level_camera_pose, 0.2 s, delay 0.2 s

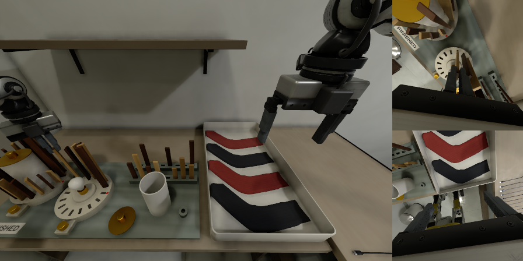R 203 173 221, 0 100 0, 100 0 -2, 110. L -498 315 337, 1 100 0, 71 0 70, 7. Base. Camera 548, 0 58 82, 100 0 0
R551543305500600500600500498110 L376579334501600500571500570007 B500500500

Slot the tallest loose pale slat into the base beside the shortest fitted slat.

L376581334500600500571500570000
